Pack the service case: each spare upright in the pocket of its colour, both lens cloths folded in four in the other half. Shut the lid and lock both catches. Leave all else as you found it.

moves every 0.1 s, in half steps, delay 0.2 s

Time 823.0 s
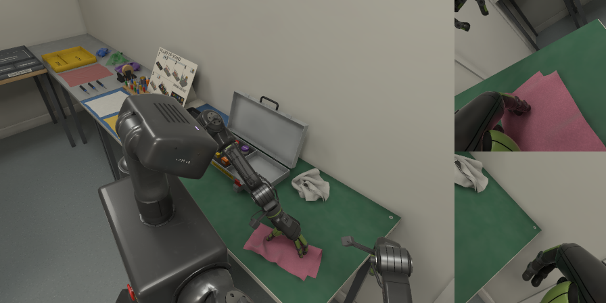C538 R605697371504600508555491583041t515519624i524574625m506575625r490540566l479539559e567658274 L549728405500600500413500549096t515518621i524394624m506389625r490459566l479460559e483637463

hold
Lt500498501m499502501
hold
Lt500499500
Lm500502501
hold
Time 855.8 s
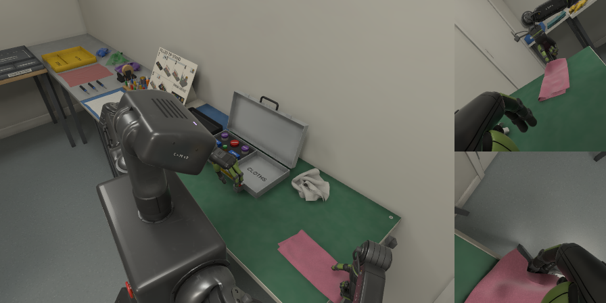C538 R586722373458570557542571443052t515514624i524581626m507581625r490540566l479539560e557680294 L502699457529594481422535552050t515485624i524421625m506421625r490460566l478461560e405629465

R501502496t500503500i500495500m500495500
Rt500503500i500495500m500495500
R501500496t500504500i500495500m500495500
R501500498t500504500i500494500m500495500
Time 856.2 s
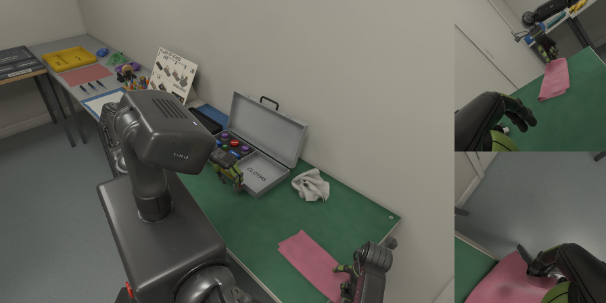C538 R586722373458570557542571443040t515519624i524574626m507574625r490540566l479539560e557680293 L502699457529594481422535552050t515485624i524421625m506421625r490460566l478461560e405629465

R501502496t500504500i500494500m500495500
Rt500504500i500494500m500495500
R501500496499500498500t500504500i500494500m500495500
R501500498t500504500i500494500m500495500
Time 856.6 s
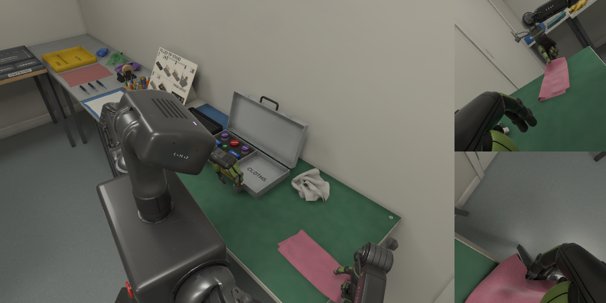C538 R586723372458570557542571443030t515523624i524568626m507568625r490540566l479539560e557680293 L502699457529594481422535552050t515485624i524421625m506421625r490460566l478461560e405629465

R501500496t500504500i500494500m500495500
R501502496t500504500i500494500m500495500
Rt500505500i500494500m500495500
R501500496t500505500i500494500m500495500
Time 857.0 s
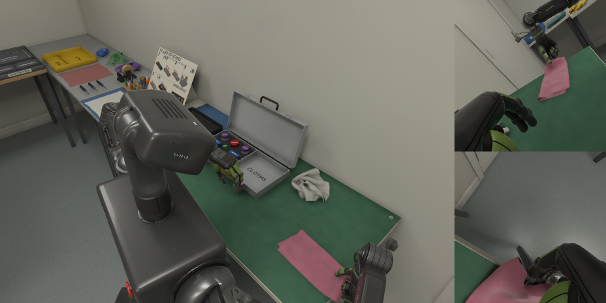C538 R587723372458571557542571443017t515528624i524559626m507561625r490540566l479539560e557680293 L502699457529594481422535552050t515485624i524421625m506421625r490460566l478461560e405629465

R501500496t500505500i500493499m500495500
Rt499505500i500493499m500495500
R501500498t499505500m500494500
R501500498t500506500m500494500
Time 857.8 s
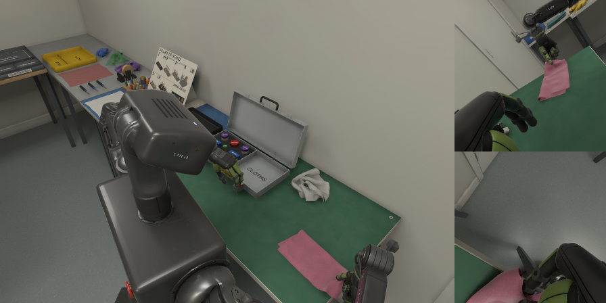C538 R587724372458571557542571443000t514535626i524548625m507550627r490540566l479539560e557680293 L502699457529594481422535552050t515485624i524421625m506421625r490460566l478461560e405629465

Rt505535484i495485493m497483490r500500497l501500497
Rt505534484r500500497l501500497
Rr500500497
Rr500500497l500500498
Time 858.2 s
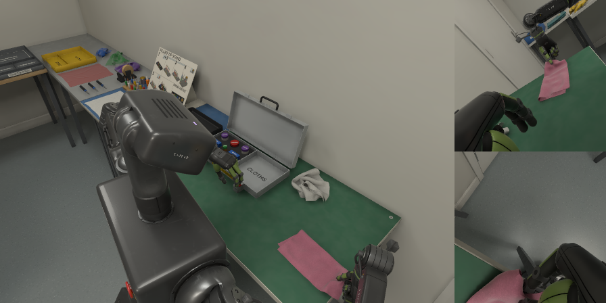C538 R587724372458571557542571443000t514537625i523548625m507550626r490540563l479539557e557680293 L502699457529594481422535552050t515485624i524421625m506421625r490460566l478461560e405629465

Rr500500497l500500498
R498498499l500501498
R494492502498500499500r500501498l500501498
R491484507495500495500
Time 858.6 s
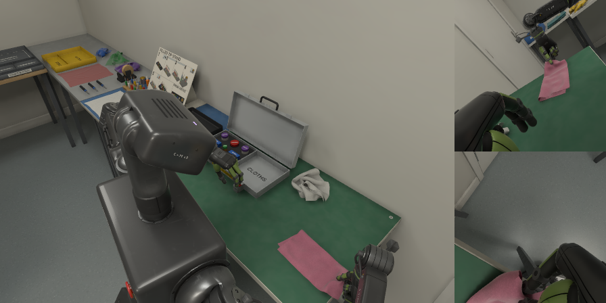C538 R587724372458571557542571443000t514537625i523547625m507550626r490540559l479539554e557680293 L502699457529594481422535552050t515485624i524421625m506421625r490460566l478461560e405629465

R491476513490502492500r499501498l500501499
R488472516487502491500r499501499l500501499
R484468519487502491500e523476525
R484468519485502492500r500502499l500501499e529466523
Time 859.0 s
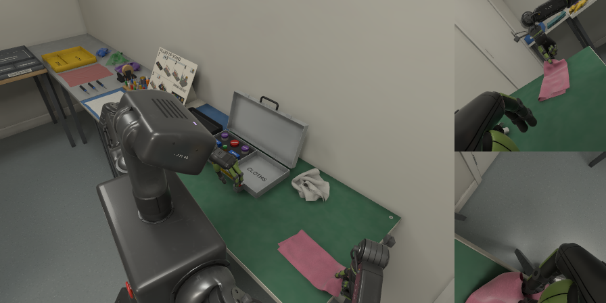C538 R586722373461574554544567440000t514537625i523547625m507550626r490541557l479541552e558679295 L502699457529594481422535552050t515485624i524421625m506421625r490460566l478461560e405629465

R486468516485502490500e528466527
R484472519485500490500e523468531
R484478517485500490500e518472534
R486482516485500490500e512476536
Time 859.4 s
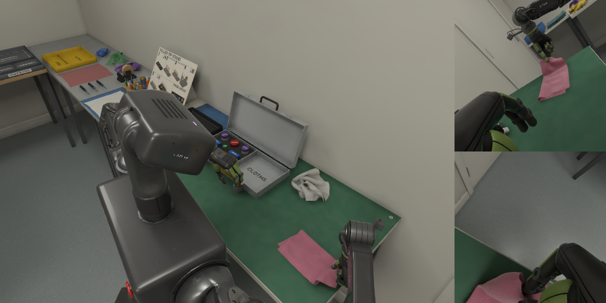C538 R583715377467582546548557433000t514537625i523547625m507550626r490543556l478542551e563673300 L502699457529594481422534552050t515485624i524421625m506421625r490460566l478461560e405629465

R486484516485500492500e511480539
R488484516485500492500e509480539
R488484516487500489500e507478540
R488484516487500489500e507476540
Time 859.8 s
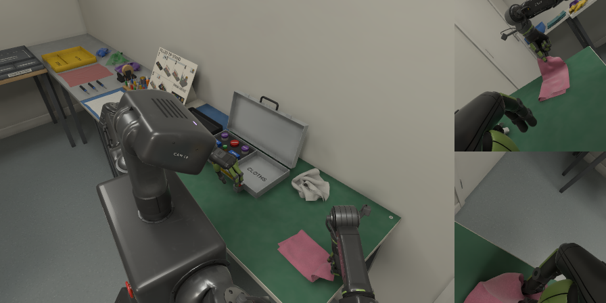C538 R580712381474589536552545427000t514537625i523547625m507550626r490543556l478542551e566668308 L502699457529594481422535552050t515485624i524421625m506421625r490460566l478461560e405629465

R486484516485500490500e506474544
R486484516485500490500e506472544
R486484518487500489500e508462543
R488486516485500490500e508454543
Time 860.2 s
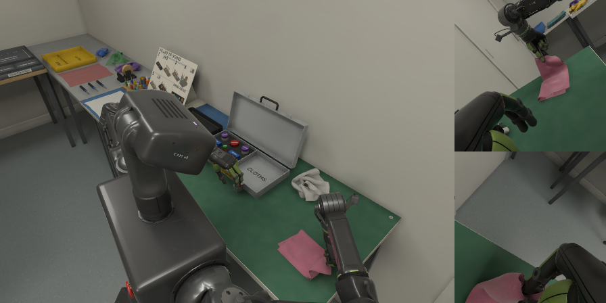C538 R578709385481595526555532423000t514537625i523547625m507550626r490543556l478542551e568663316 L502699457529594481422534552050t515485624i524421625m506421625r490460566l478461560e405629465

R489484513487500491500e505456540
R490486509490500492500e503464532
R493490506492500494500e501474525
R495492504495500495500e500482521
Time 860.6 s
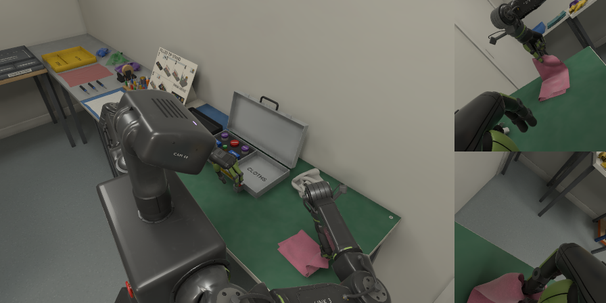C538 R575706388489598516557520420000t514537625i523547625m507550626r490543556l478542551e569655325 L502699457529594481422535552050t515485624i524421625m506421625r490460566l478461560e405629465

hold
hold
R499498498
hold
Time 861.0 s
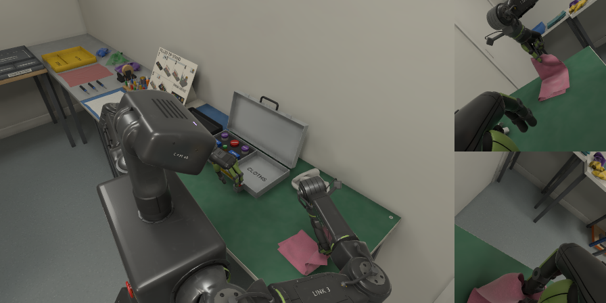C538 R574705390492599512557514419000t514537625i523547625m507550626r490543556l478542551e569650329 L502699457529594481422535552050t515485624i524421625m506421625r490460566l478461560e405630465

hold
R498498494 B501501500
R499498490 B502502501
R500500484500502500500 B503504502
R499500480 B504506503
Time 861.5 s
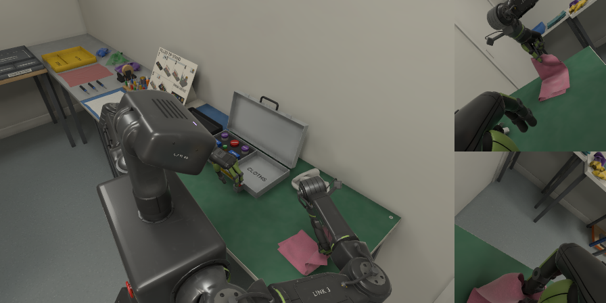C538 R574705389492599512557514419000t514537625i523547624m507550626r490543556l478542551e569650329 L502699457529594481422535552050t515485624i524421625m506421625r490460566l478461560e405630465

R497498476e507494481 B506507503
R496498472e511488478 B507508503
R501498466500502500500 B508510504
R500498463 B509511505
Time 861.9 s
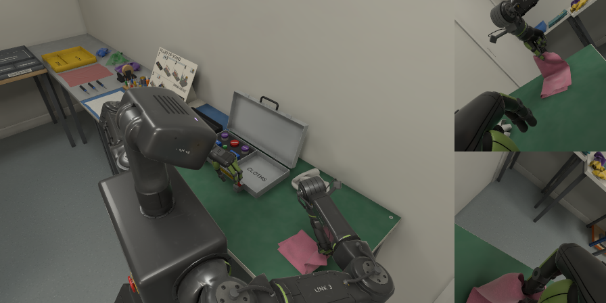C538 R574705390492599512558514419000t514537625i523547624m507550626r490543556l478542551e571650329 L501699461529594481421535551050t515485624i524421625m506421625r490460566l478461560e404629468

R498496461500502500500 B510511505
R497498459498502501500 B510512505
R498500457498502501500 B510512505
R497500457500502500500e509494464 B510512505
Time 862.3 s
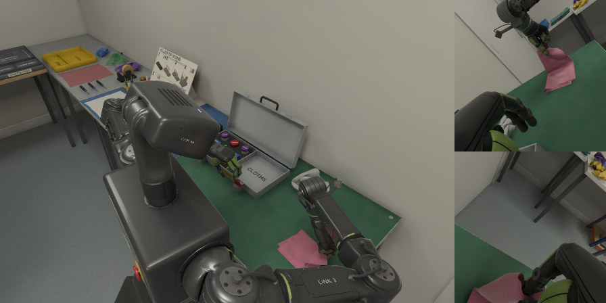C538 R574705390492599512558514420000t514537625i523547624m507550626r490543556l478542551e575650330 L501699467529594481421535550050t515485624i524421625m506421625r490460566l478461560e404629473

R497498457500502500500 B510512505
R499498459500502500500 B510512505
R499498461500504500500 B509512505
R498498463 B509511505
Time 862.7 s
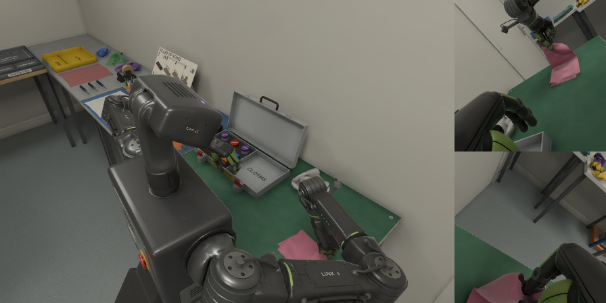C538 R575705389492599511558514420000t514537625i523547624m507550626r490543556l478542551e578649330 L500699475529594482420535549050t515485624i524421625m506421625r490460566l478461560e403629479

R497498468 B508510504
R498498471 B507509504
R499498473500502500500 B506507503
R498498478 B505506502
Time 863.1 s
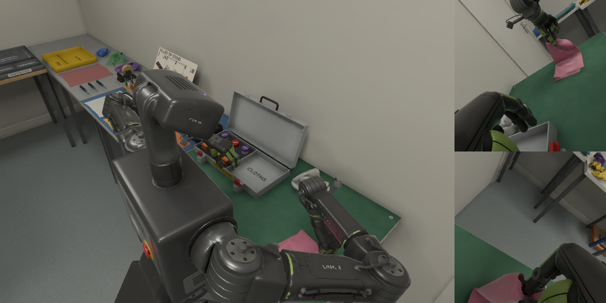C538 R575705390492599511558514419000t514537625i523547624m507550626r490543556l478542551e579649331 L499699481530594482419535547050t515485624i524421625m506421625r490460566l478461560e402629484

R500498484 B503504502
R501498489 B502503501
hold
hold
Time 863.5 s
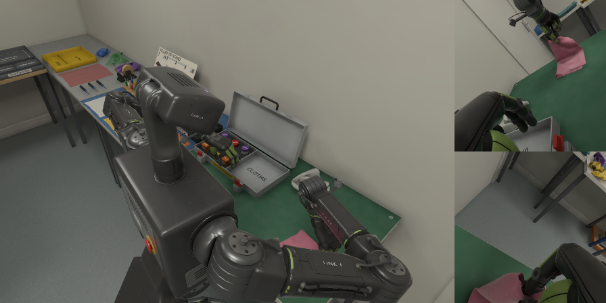C538 R575705390492599512557514419000t514537625i523547625m507550626r490543556l478542551e580649331 L498699484530594482419535547050t515485624i524421625m506421625r490460566l478461560e401629487

hold
hold
hold
R496498501498500499500e501492512
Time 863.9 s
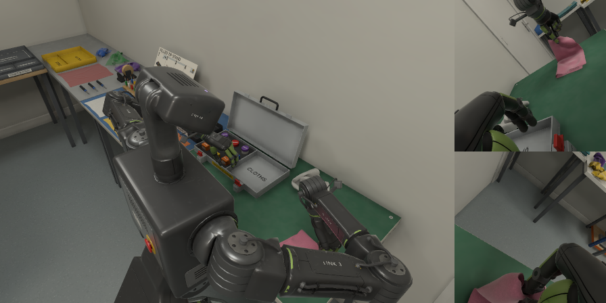C538 R575705390492599511557514419000t514537625i523547624m507550626r490543556l478542551e580649332 L498699485530594482419535547050t515485624i524421625m506421625r490460566l478461560e401629487

R493498506495500495500e504480524
R491498511492500494500e504476536
R489498511490500492500e502472545
R487498514487500491500e498472554
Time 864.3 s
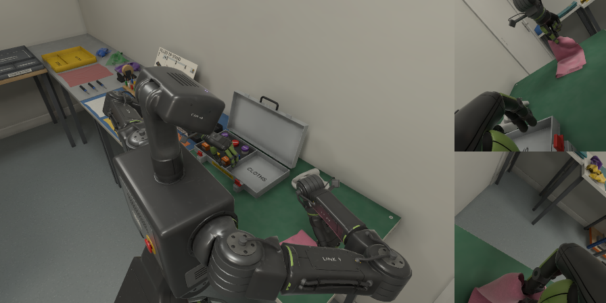C538 R574705391494599509558511419000t514537625i523547624m507550626r490543556l478542551e581647334 L498699485530594482419534547050t515485624i524421625m506421625r490460566l478461560e401629487

R487498514487500491500e495472557
R485498514487500491500e493476556
R485498514487500491500e489474559
R486502516487500491500e485478560
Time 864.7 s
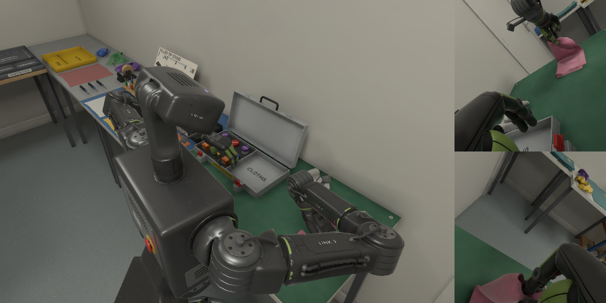C538 R571705394500600500558499419000t514537625i523547624m507550626r490543556l478542551e581641345 L498699485530594482419535547050t515485624i524421625m506421625r490460566l478461560e401629487

R488504516487500491500e483486557
R488508516487500491500e480492555
R486510516487500491500e478494554
R486512516487500491500e474500555
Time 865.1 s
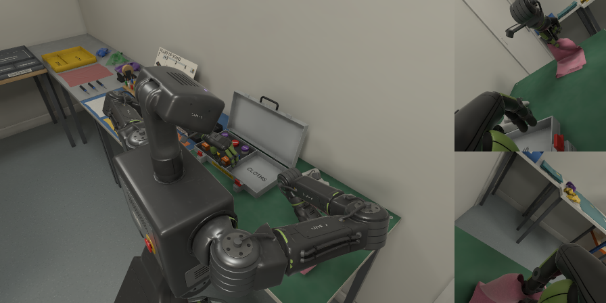C538 R569706397506599491558489419000t514537625i523547624m507550626r490543556l478542551e578636357 L498699485530594482419535547050t515485624i524421625m506421625r490460566l478461560e401629487

R486512518487500491500e470496558
R486514516487500491500e468500557
R486512516487500489500e466502551
R486512516487500491500e462504552
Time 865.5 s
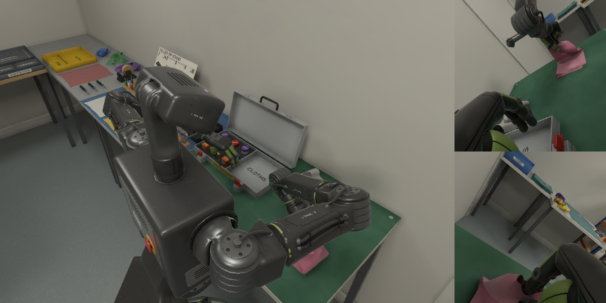C538 R566709401514597480556476421000t514537625i523547624m507550626r490543556l478542551e572635368 L498699485530594482419534547050t515485624i524421625m506421625r490460566l478461560e401629487

R488514518489500491500e462504550
R488516516489500491500e459506549
R486512516487500491500e455506548
R488510516489500491500e456508543
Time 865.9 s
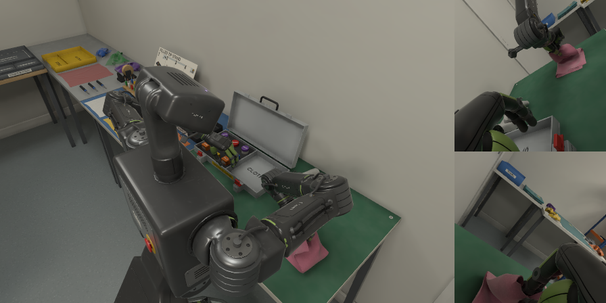C538 R564713405521593471554464424000t514537625i523546624m507550626r490543556l478542551e565636379 L498699485530594482419534547050t515485624i524421625m506421625r490460566l478461560e401629487

R489510513492500492500e462510533
R492506508493500496500e470508525
R495502505495500497500e478508519
Re488504510
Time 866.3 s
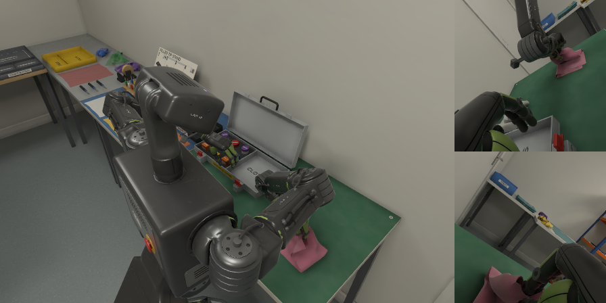C538 R562715408526590464552456427000t514537625i523546624m507550626r490543556l478542551e556638388 L498699485530594482419535547050t515485624i524421625m506421625r490460566l478461560e401629487

hold
hold
hold
R496502501499500498500
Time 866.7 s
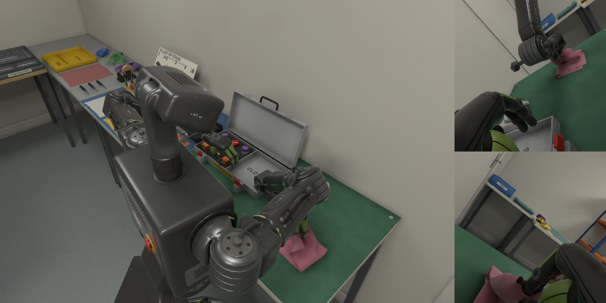C538 R561715409527588462551453428000t514537625i523546624m507550626r490543556l478542551e553638390 L498699485530594482419535547050t515485624i524421625m506421625r490460566l478461560e401629487

R493506504
R491510507498500499500
R490512509498500499500
R491512511498500499500e472516518
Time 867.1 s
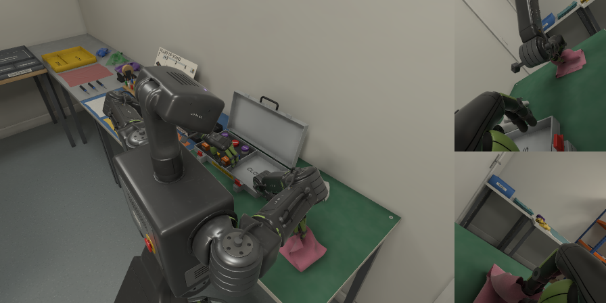C538 R560717410528588461551452428000t514537625i523546624m507550626r490543556l478542551e552639391 L498699485530594482419535547050t515485624i524421625m506421625r490460566l478461560e401629487

R489514511497498497500e466514520
R489514511
R489512511
R491512511
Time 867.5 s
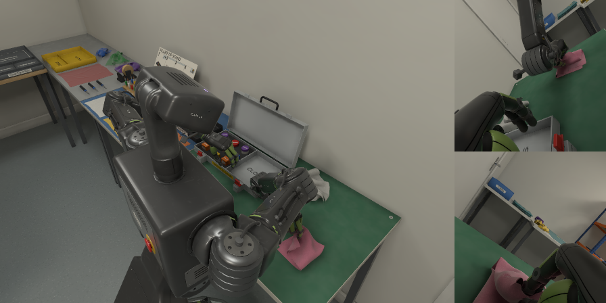C538 R558720412529586459550450430000t514537625i523546624m507550626r490543556l478542551e547643394 L498699485530594482419534547050t515485624i524421625m506421625r490460566l478461560e401629487

R492510508
R495506504
R498504499
R499502498
